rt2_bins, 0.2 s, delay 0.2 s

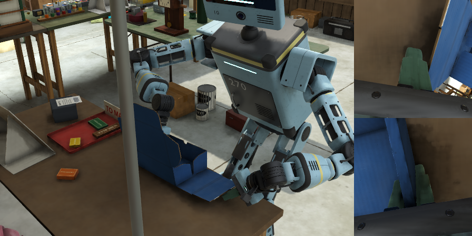R 533 -124 23, 41 11 -90, 1 -99 -11, 9. L 510 269 25, 24 -68 -69, 1 -71 71, 0. Base. Camera 1366 1025 956, -57 -67 -48, -76 65 -2

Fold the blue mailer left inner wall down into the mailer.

0 127 128 128 123 128 128 255 128 110 155 128 128 128 162 128 128 128
